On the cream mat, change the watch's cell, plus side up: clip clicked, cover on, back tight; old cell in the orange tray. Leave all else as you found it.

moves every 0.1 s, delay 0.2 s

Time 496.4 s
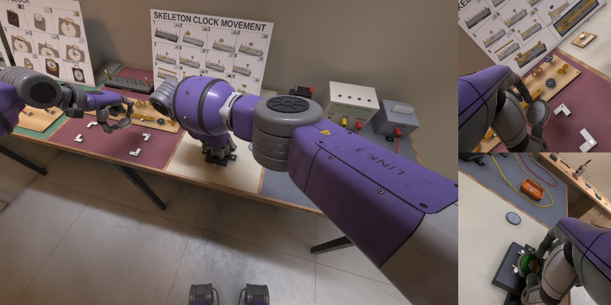C557 R490621332502600499595498468016t517525606i517568608m506543574r490540566e520555296 L417606348500600500458500409024t516480607i517427608m506455563r490457556e380540259

Rt500505500i500495500
hold
Ri501495500
Ri500499500
Rt500500499i500498499
Rt500502499i500496498m500500497r500500497 Lt502495499
hold
R500500500t501503499i501495498m500500497r500500497
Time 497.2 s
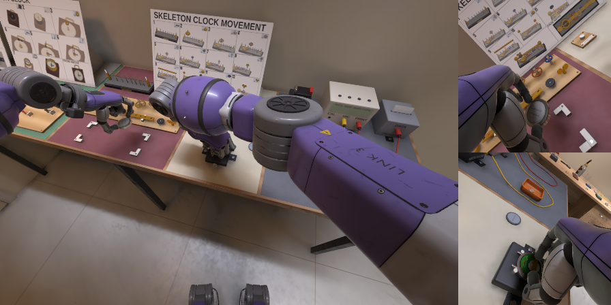C557 R490621332502600499595498468012t517528606i517565608m507543574r490540566e520555296 L417606348500600500458500409024t516480607i517427608m506455563r490457556e380540259

R500499500m500500497r500500497
R500498500m500500497
Rm500500497r500500497
hold
Rm500500497r500501498
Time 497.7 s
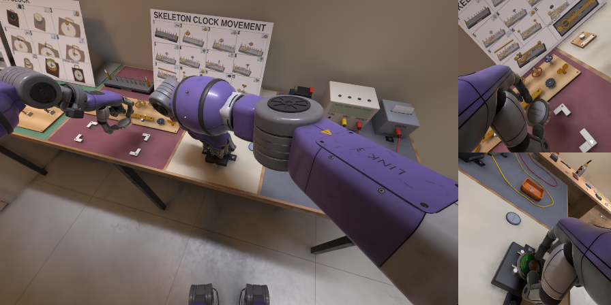C557 R490621332502600499595498468011t517528607i518565608m507543569r490540561e520555296 L417606348500600500458500409024t517480607i517427608m506455563r490457556e380540259

hold
Rm500501498r500501499
Rt500501499i500498499m500501500
Rt500499500i500501500m500500502r500499501
Rr500499501
Rt500498500i500502500 Lt499495498
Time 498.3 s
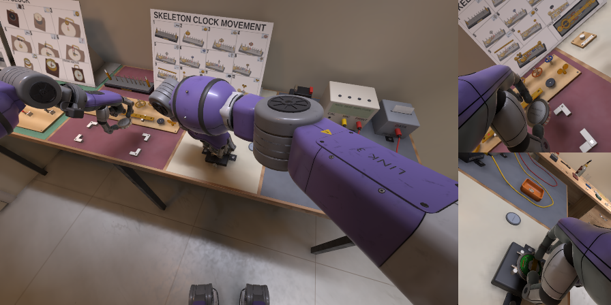C557 R490621332502600499595498468012t517528607i517565608m507544565r490542558e520555296 L417606348500600500458500409024t517480607i517427608m506455563r490457556e380540259

Rt499495500i499505500m500500502r500500502
Rt499492501i499509499m500500504r500500504
Ri499507499m500500505r500500505
Rt500497500m500500505r500500504
Rr500500503
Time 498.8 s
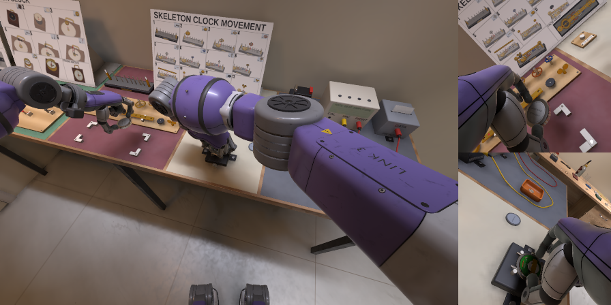C557 R490620332502600499595498468022t516521607i517572608m507544570r490541562e520554296 L417606348500600500458500409024t516480607i517427608m506455563r490457556e380540259

Rt500500499
R500497500
R500492500m500500501
R506490502500496500500e512491508
R514493505500490500500
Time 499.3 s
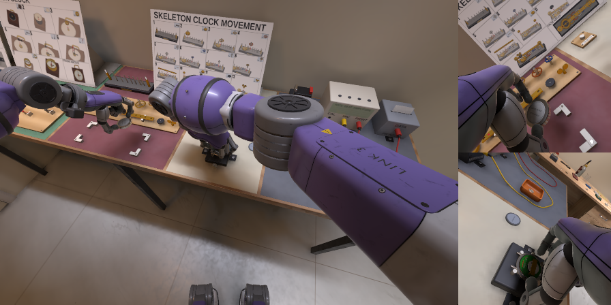C557 R490620332502600499595497468025t517519607i516574607m507544574r490541566e520554296 L417606348500600500458500409024t516480607i517427608m506455563r490457556e380540259

R523497507500486501500
R527499508500483501500
R528499508500481501500
R528499508500481501500e535483509
R529500509499481501500e531476509
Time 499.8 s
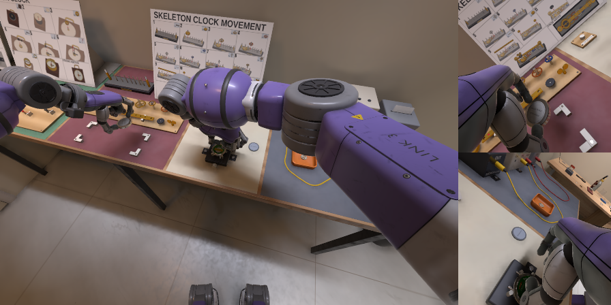C557 R499617335502600500599498486025t516519606i516574607m507544574r490541566e533551301 L417606348500600500458500409024t516480607i517427608m506455563r490457556e380540259

R529501509499481500500e532479505
R527506508500481500500
R523511507500482501500
R516517505500487501500
R507520502500494500500
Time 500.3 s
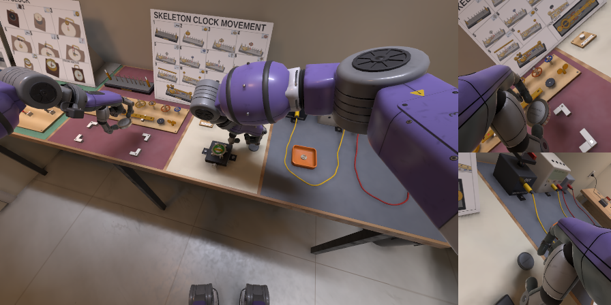C557 R514618339501600500598499522025t516519606i516574607m507544574r490541566e551542304 L417606348500600500458500409024t516480607i517427608m506455563r490457556e380540259

R501516500
R499507500
hold
hold
R501501500
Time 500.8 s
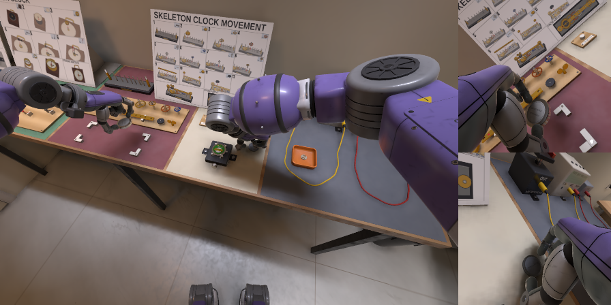C557 R518625341500600500594500534025t516519606i516574607m507544574r490541566e554545304 L417606348500600500458500409024t516480607i517427608m506455563r490457556e380540259

R503502500
R506504500
R506505500
R505506500
R503506500
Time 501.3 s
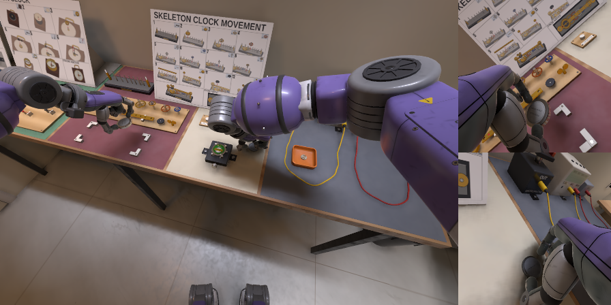C557 R519627341500600500594500533025t516519606i516574607m507544574r490541566e555545304 L417606348500600500458500409024t516480607i517427608m506455563r490457556e380540259

R501506500
hold
hold
hold
Rt500504500i500495500
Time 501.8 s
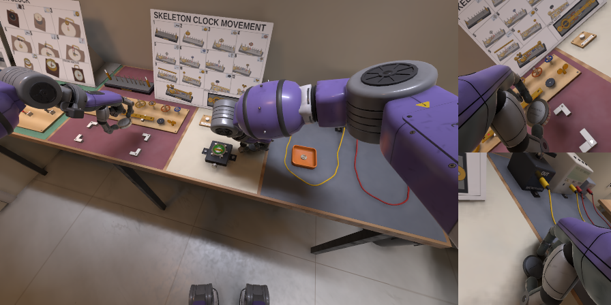C557 R520629341500600500594500533025t516519606i516574607m507544574r490541566e556547303 L417606348500600500458500409024t516480607i517427608m506455563r490457556e380540259

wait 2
Ri500495500
Rt501503500
Rt500499500i500499500
Rt500502499i500498499m500500497r500500498
Rr500500497
R500499500t500504499i500497499m500500497
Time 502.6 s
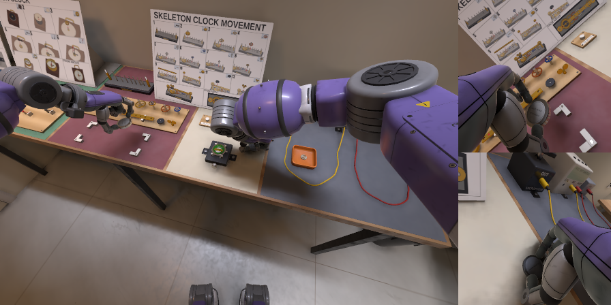C557 R520629341500600500594500534019t517523607i517568608m507544574r490541566e556547303 L417606348500600500458500409024t516480607i517427608m506455563r490457556e380540259

R501497500m500500497r500500497
R501494500m500500497r500500497
R500491500m500500497
R499486500
R499480500t500502499m500500498r500501499
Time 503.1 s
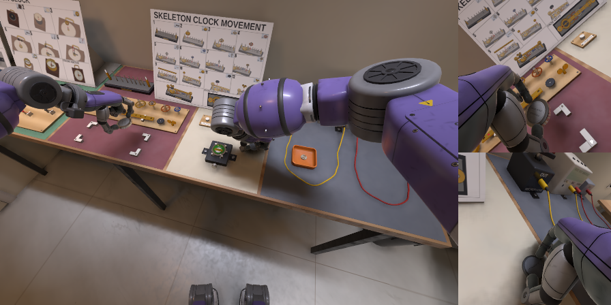C557 R520627341500600500594500534018t517524607i517569608m507544569r490541561e557545303 L417606348500600500458500409024t516480607i517427608m506455563r490457556e380540259

R490478498
R474482493
R461488490
R456494489500500500500
R458499489
